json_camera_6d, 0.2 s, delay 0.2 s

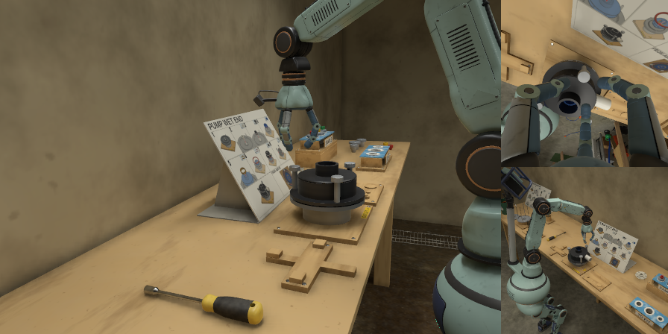R 115 -61 982, 4 97 23, 49 -22 84, 49, tips 0 -33 146, 28 15 146, -27 19 146. Base. Camera 372, -4 -97 -23
{"arm": {"position": [0.115, -0.061, 0.982], "rotation": [-0.872, -0.077, 0.483, 0.487, -0.221, 0.845], "gripper": 0.049, "thumb": [0.000, -0.033, 0.146], "index": [0.028, 0.015, 0.146], "middle": [-0.027, 0.019, 0.146]}, "base": [0.000, 0.000, 0.000]}

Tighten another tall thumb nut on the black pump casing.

{"arm": {"position": [0.163, -0.126, 1.019], "rotation": [-0.872, -0.077, 0.483, 0.487, -0.221, 0.845], "gripper": 0.060, "thumb": [0.000, -0.037, 0.147], "index": [0.033, 0.018, 0.146], "middle": [-0.033, 0.019, 0.146]}, "base": [0.000, 0.000, 0.000]}
